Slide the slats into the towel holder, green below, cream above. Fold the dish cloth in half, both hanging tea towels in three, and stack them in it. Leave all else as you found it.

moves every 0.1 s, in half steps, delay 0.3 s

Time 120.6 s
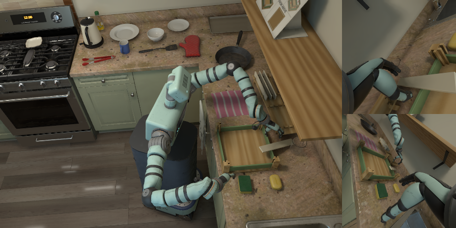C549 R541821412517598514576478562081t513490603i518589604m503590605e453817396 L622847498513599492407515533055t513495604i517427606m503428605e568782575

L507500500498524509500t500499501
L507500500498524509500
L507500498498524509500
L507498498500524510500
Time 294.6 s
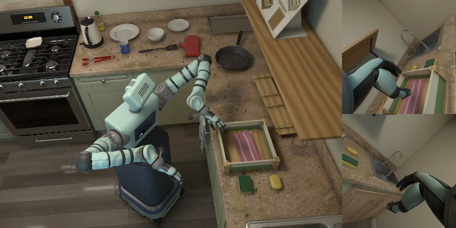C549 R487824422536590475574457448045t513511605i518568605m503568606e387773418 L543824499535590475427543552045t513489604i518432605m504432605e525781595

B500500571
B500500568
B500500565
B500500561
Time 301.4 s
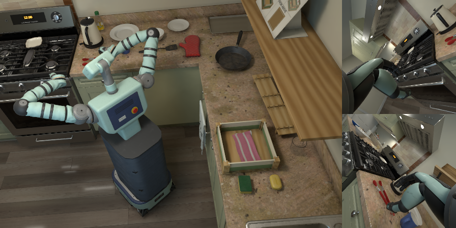C549 R348824673470590531438457565045t513511605i518568605m503568606e449773656 L279824608471590532562543434045t513489604i518432605m504432605e276781513

B502503534
B501503529
B501503525
B501502521
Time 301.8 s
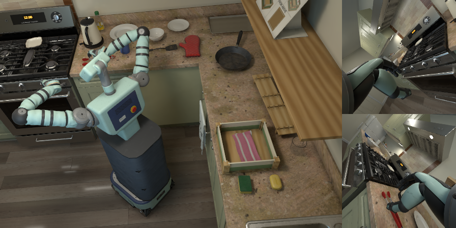C549 R333824666467590528431457558045t513511605i518568605m503568606e433773661 L271824594467590528569543442045t513489604i518432605m504432605e280781497

B501501516
B501501512
B500501507
hold
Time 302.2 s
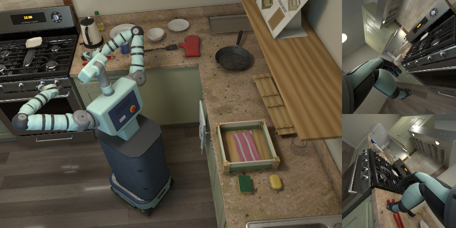C549 R322824660464590525426457552045t513511605i518568605m503568606e423773664 L267824582465590525574543448045t513489604i518432605m504432605e284781487

hold
hold
hold
hold
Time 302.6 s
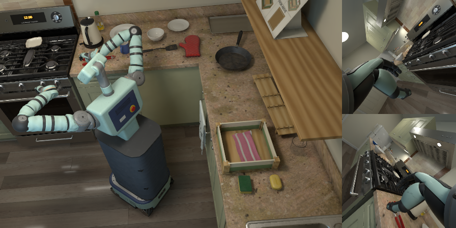C549 R320824659464590524425457551045t513511605i518568605m503568606e420773664 L266824580464590524575543449045t513489604i518432605m504432605e285781484

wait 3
B500500498
B500500493
B500501488
B500501484
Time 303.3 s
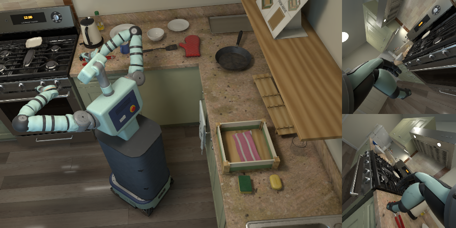C549 R320824659464590524425457551045t513511605i518568605m503568606e420773664 L266824580464590524574543449045t513489604i518432605m504432605e285781484

B500501479
B500501474
B500501469
B500501464
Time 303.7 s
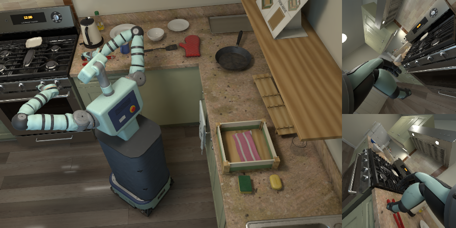C549 R323824661465590525427457553045t513511605i518568605m503568606e423773663 L267824584465590526573543447045t513489604i518432605m504432605e283781488

B500501460
B500502456
B501502452
B501502448
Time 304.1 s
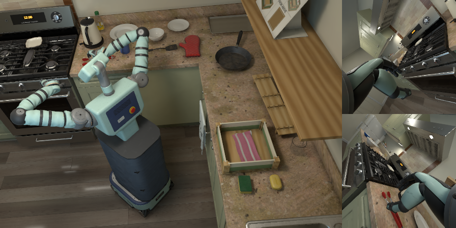C549 R334824667467590528433457560045t513511605i518568605m503568606e434773659 L271824595468590529567543440045t513489604i518432605m504432605e277781498

B500502445
B500502441
B500502437
B500503434
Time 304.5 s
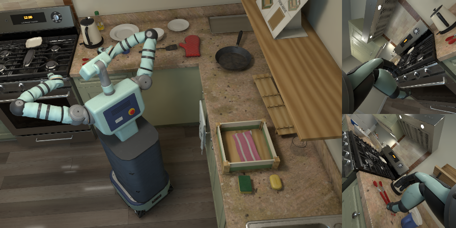C549 R351824674472590533442457569045t513511605i518568605m503568606e449773652 L278824613472590533558543431045t513489604i518432605m504432605e270781516

B500503431
B501503428
B501503426
B500503424
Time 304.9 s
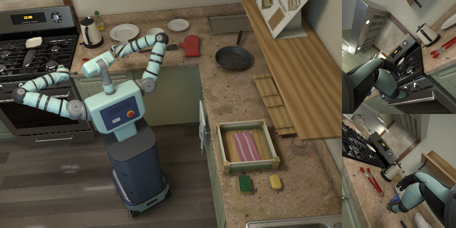C549 R375824679479590538456457579045t513511605i518568605m503568606e466773638 L292824633479590538543543421045t513489604i518432605m504432605e265781539

B500503422
B501503420
B501503418
B500503417
